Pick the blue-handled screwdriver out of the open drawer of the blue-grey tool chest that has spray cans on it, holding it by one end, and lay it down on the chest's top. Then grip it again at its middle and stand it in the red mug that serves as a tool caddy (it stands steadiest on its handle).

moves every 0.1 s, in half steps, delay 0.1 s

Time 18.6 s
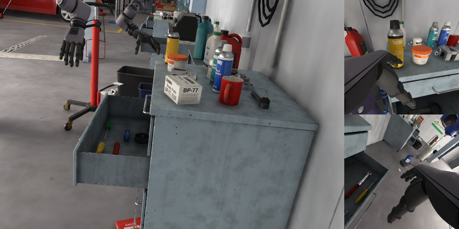C521 R409581589500600500502500400096t515488623i526605624m505606625r484606622l460602603e361487665 L476580677522579443402516486096t515512623i526395624m505394625r484394622l460398603e451517777

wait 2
Lr501511501l500502501
Lr504542494l505524507
Lr505563467l511553495
Lr504551447l512561467
Lr501523457l507539453
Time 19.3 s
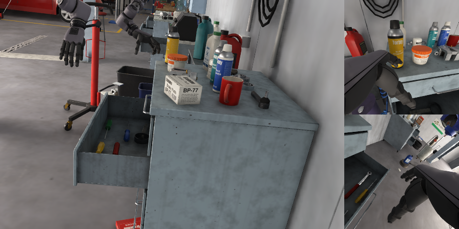C521 R409581589500600500502500400096t515488623i526605624m505606625r484606622l460602603e361487665 L476580677522579443402516486096t515512623i526395624m505394625r486422620l463412609e451517777

Lr500504479l502511465
Lr500501493l499498485
Lr500500495l500499494
L503504512503498497500t500497501i500503501m500504500
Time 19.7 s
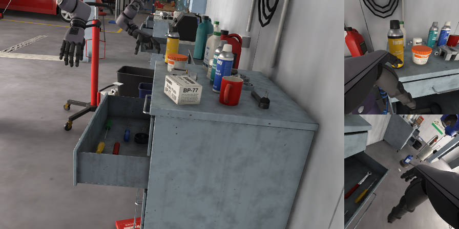C521 R409581589500600500502500400096t515488623i526605624m505606625r484606622l460602603e361487665 L476580677522579443402516486096t515512623i526395624m505394625r489461570l473462563e451517777

L506508530509496490500t500493501i499507501m500507500
L510514550514494481500t500490501i499510501m500510500r500500499
L510516563517494478500t500489501i499510500m500511500
L510520573521494476500t500490500i499510500m500511500
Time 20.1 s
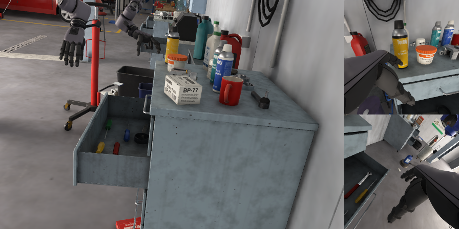C521 R409581589500600500502500400096t515488623i526605624m505606625r484606622l460602603e361487665 L477582683529581449404525484089t515505624i525402626m505401625r489460567l473463560e447516779

L510520578524492475500t500489500i499510500m500511500
L509520576527492476500t500489500i499511500m500511500
L507522577528494480500t500489500i499510500m500511500
L506522579529494482500t500489500i499510500m500511500
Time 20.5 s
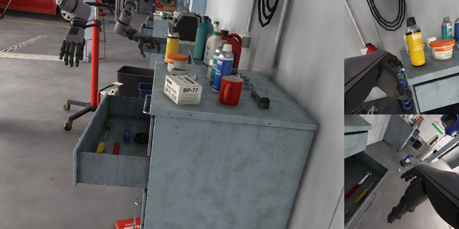C521 R409581589500600500502500400096t515488623i526605624m505606625r484606622l460602603e361487665 L480586701546582465411544486063t515492625i524415626m505415625r489460566l473463560e439514784

L502522579531494485500t500491500i500505500m500505500
L502524579534494488500t500498500i500505500m500505500
L502526584536496492500t500497500
L500528584536496498500t500497499i500504499
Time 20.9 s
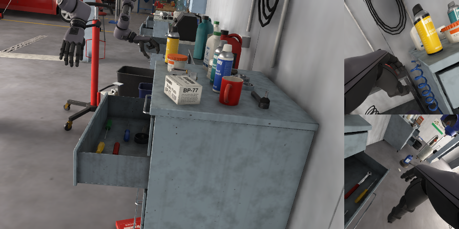C521 R409581589500600500502500400096t515488623i526605624m505606625r484606622l460602603e361487665 L481590717555582484417555493043t515482625i523424626m505424625r489460566l473463560e435511787

L498530585536496503500t501486497i499508498m500506498r500499498l500500498
L496530581533496508500t499500500i500501500m500501500r500499500l500500499
L496528580531496511500t500502501i500498501r500500501l500500501
L494526571526498515500m500497501l500500501
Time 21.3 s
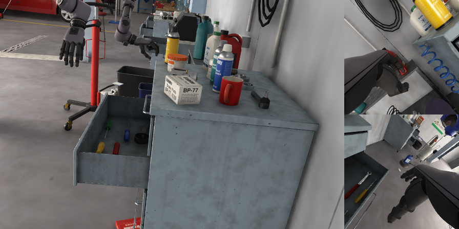C521 R409581589500600500502500400096t515488623i526605624m505606625r484606622l460602603e361487665 L481598739555583510416554508029t516474623i523431624m505429624r489459565l473463559e436509790

L493524563522498517500
L494520548517498515500t500501500
L494516537512498514500
L495510524506498510500
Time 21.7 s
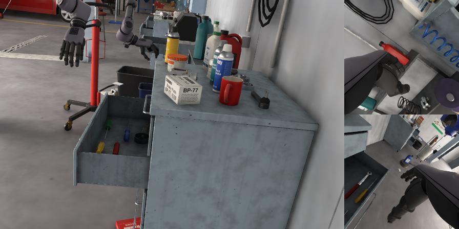C521 R409581589500600500502500400096t515488623i526605624m505606625r484606622l460602603e361487665 L479603753545586525411543515038t515479625i523427626m505427625r489460567l473463560e439505794

L498504512
L501500502501500502500
hold
hold
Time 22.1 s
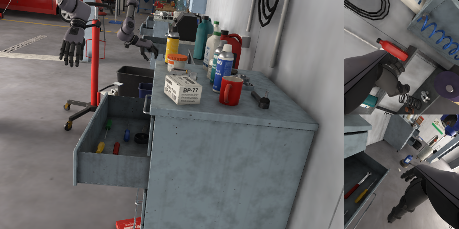C521 R409581589500600500502500400096t515488623i526605624m505606625r484606622l460602603e361487665 L478604757541587528409538515038t515480624i523427626m505427625r489460567l473463560e441504795

B502499501
B506498504
B511496507
B517494511
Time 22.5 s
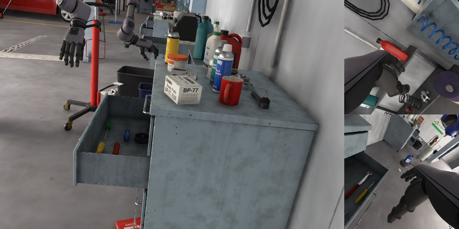C521 R409581588500600500503500400096t515488623i526605624m505606625r484606622l460602603e361487664 L478604756541587528409538515038t515480624i523427626m505427625r489460567l473463560e440504794

B523492515
B529490518
B534488521
B539487525
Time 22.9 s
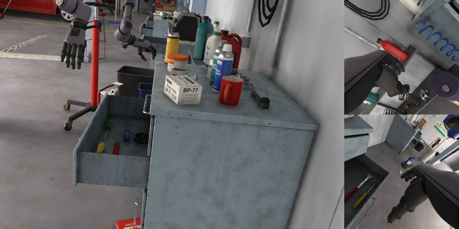C521 R413581580500600500507500400096t515488623i526605624m505606625r484606622l460602603e362487654 L475604750540587530408538511038t515480624i523427626m505426625r489460567l473463560e435504787

B544486528
B548484531
B552483533
B556482535
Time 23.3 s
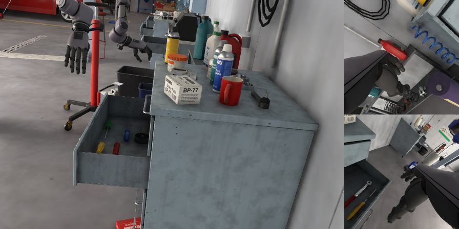C521 R420581566500600500514500401096t515488623i526605624m505606625r484606622l460602603e364487633 L469604741537587532408538504038t515480624i523427626m505426625r489460567l473463560e426504772

B560480538
B562480539
B564480540
L502500499 B566479542
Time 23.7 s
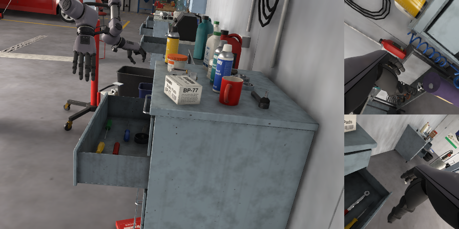C521 R433581543500600500527500404096t515488623i526605624m505606625r484606622l460602603e369487606 L460604722533587537408538493038t515480624i523427626m505427625r489460567l473463560e415504751

B567478543
B568478543
B570478544
B570478544
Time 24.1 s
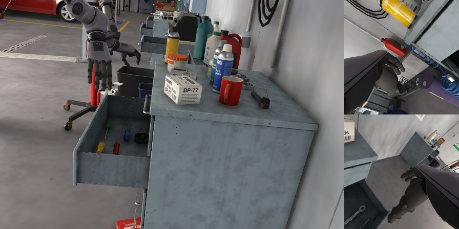C521 R451581522500600500539500408096t515488623i526605624m505606625r484606622l460602603e379487575 L454604703528587541410538481038t515480624i523427626m505426625r489460567l473463560e405504725

B568478543
B568478543
B567479542
B564480540
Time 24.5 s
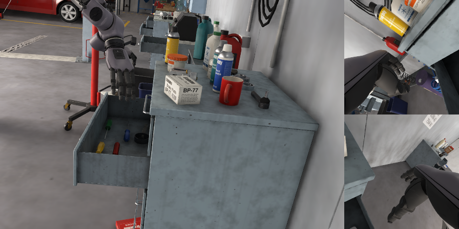C521 R472581502500600500551500414096t515488623i526605624m505606625r484606622l460602603e393487545 L451604682522587544413538469038t515480624i523427626m505426625r489460567l473463560e399504697

B561481539
B557481537
B555482535
B551483532
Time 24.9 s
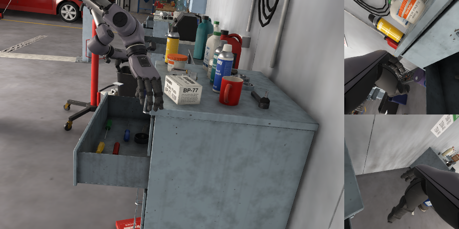C521 R493581487500600500561500421096t515488623i526605624m505606625r484606622l460602603e410487521 L450604663517587547417538458038t515480624i523427626m505426625r489460567l473463560e397504672

B546485529
B543486527
B537488523
B532489520
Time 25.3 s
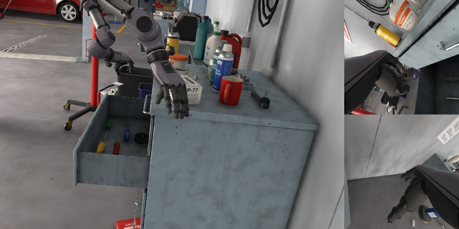C521 R510581477500600500568500427096t515488623i526605624m505606625r484606622l460602603e424487503 L452604648512587548422538451038t515480624i523427626m505426625r489460567l473463560e398504653

B526490517
B521492514
B516495510
B510497506
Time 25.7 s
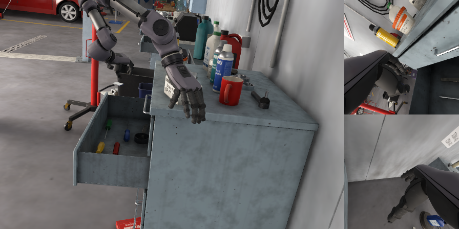C521 R520581472500600500572500431096t515488623i526605624m505606625r484606622l460602603e433487493 L453604640510587548424538447038t515480624i523427626m505426625r489460567l473463560e399504641

hold
hold
hold
L500500500
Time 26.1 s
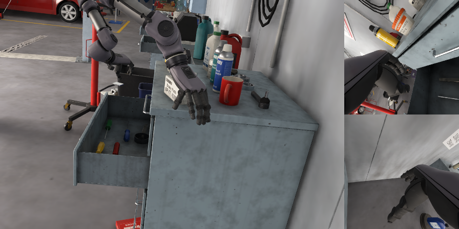C521 R523581471500600500573500431096t515488623i526605624m505606625r484606622l460602603e435487491 L453604638509587549425538446038t515480624i523427626m505426625r489460567l473463560e399504639

hold
hold
hold
R500502500e500502500 L500502500
R500512500e500512500 L500512500e500512500
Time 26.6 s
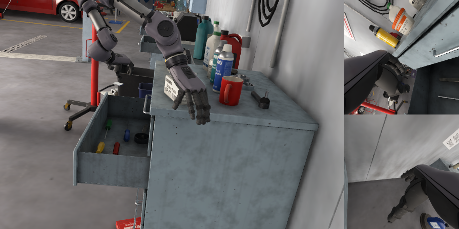C521 R523581471500600500573500431096t515488623i526605624m505606625r484606622l460602603e435487491 L453604638509587549425538446038t515480624i523427626m505426625r489460567l473463560e399504639

R500528500e500528500 L500526500e500528500
R500542500e495550504 L500540500e500540500
R500550500e482576514 L500550500e503548497
R500556500e486572512 L500554500e504550494
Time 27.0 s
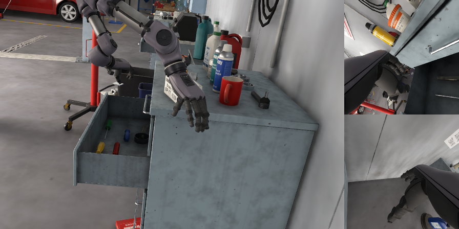C521 R523587471500600500573500431096t515488623i526605624m505606625r484606622l460602603e435493492 L453610638509587549425538446038t515480624i523427626m505426625r489460567l473463560e399510639

R500552500e495554504 L500550500e503548497
R504548498e498546501 L502548499e501546497
R504546498e500546500 L500544500e500544500
R503548501e500544500 L500544500e500544500
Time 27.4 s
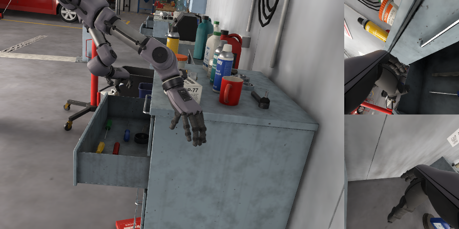C521 R522599471501600500573499431096t515488623i526605624m505606625r484606622l460602603e433507493 L453623638509587549425538446038t515480624i523427626m505426625r489460567l473463560e400521638

R502544499e500544500 L500542500e500542500
R504544498e500544500 L500544500e500544500
R502540499e506536498 L500538500e497540503
R502526499e520500485 L500524500e496530506
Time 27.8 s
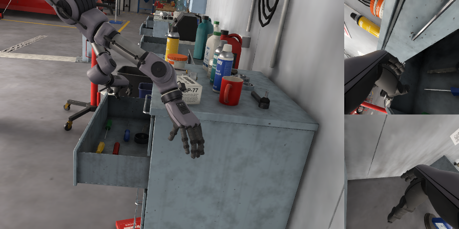C521 R522609471500600500573500431096t515488623i526605624m505606625r484606622l460602603e433517493 L453632638509587549425538446038t515480624i523427626m505426625r489460567l473463560e400530638

R503510501e516488487 L500510500
hold
hold
hold
